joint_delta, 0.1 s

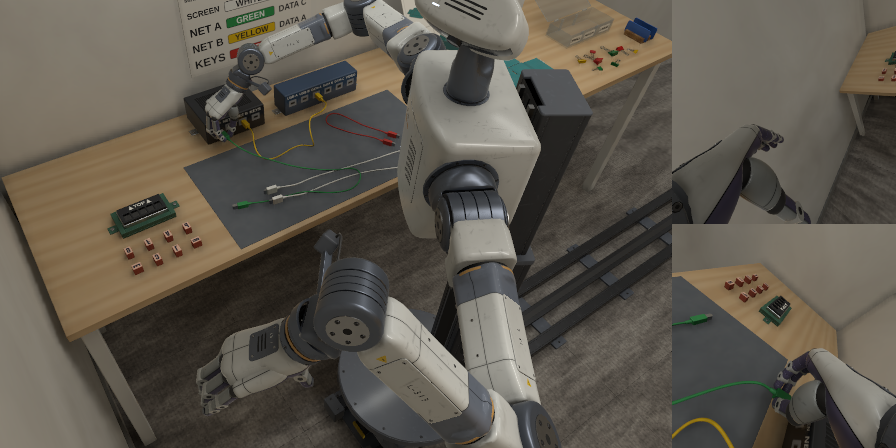R joints 57 74 -77 88 -78 37 149, 544 -423 75, 0 1 -100, 84 54 1, 8, tips 15 35 125, 24 58 125, 7 58 125, -10 43 56, -22 42 51. L joints -4 81 50 112 87 -100 16, 396 483 429, 0 0 -100, -100 0 0, 96, tips 15 12 123, 21 -106 124, 4 -106 125, -13 -107 122, -28 -104 102. Torso joints 712. Base. Camera 344 806 1097, -7 -66 -75, -100 5 4

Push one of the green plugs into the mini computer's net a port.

R500495499484489497514492t503528488i498488495m498488494r500499500l500500500 B500500500
